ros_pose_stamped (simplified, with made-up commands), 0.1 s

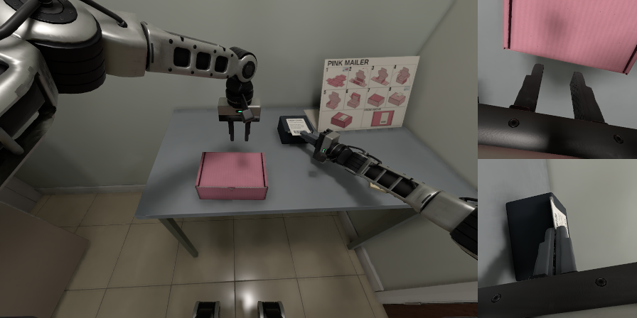R 627 -254 80, 82 56 -13, 11 6 99, 1. L 521 -1 161, 0 0 -100, 2 100 0, 34. Base. Head 0 49. Camera 118 0 512, 66 0 -75, 0 -100 0
right_pose: {position: {x: 0.6266, y: -0.2541, z: 0.0796}, orientation: {x: 0.356, y: 0.661, z: 0.586, w: 0.304}}
right_gripper: {position: 0.0006}
left_pose: {position: {x: 0.5215, y: -0.0012, z: 0.1613}, orientation: {x: 0.011, y: 1.000, z: 0.000, w: 0.000}}
left_gripper: {position: 0.0340}
base: {forward: 0.0000, left: 0.0000, turn_left: 0.000}
head: {pan: 0.001, tilt: 0.849}

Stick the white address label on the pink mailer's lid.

right_pose: {position: {x: 0.6237, y: -0.2541, z: 0.0970}, orientation: {x: 0.353, y: 0.667, z: 0.580, w: 0.307}}
right_gripper: {position: 0.0000}
left_pose: {position: {x: 0.5212, y: -0.0011, z: 0.1615}, orientation: {x: 0.011, y: 1.000, z: 0.000, w: 0.000}}
base: {forward: -0.0001, left: 0.0000, turn_left: 0.000}
